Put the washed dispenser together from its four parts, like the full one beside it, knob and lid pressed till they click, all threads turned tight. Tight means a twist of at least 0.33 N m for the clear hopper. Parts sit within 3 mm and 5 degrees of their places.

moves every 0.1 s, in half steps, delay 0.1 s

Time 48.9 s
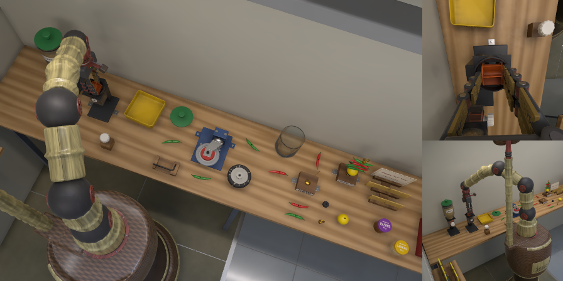C568 R404847450500600499469499405045e419726360

hold
hold
hold
hold
R504468492501502502505
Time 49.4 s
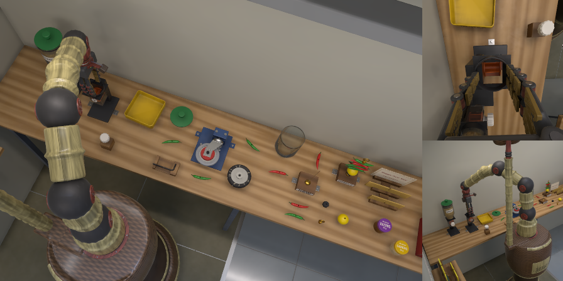C568 R404847450500600499469499405055e419726360

R508446478502504506500
R519460447507508512500
R529498415508514517500
R533518404511516520500
R531524408511516520500
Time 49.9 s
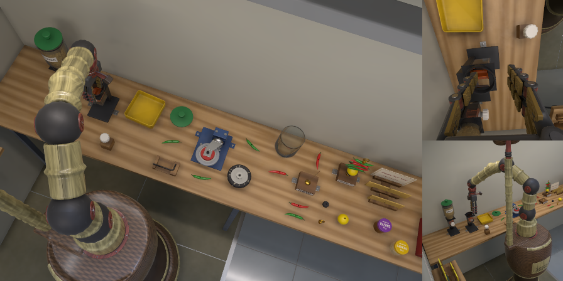C568 R409843434488599507460501408060e425718341

R531526408511516520500
R530526407509516521500
R532524405509516521500
R531524408511516520500
R527532412509516518500
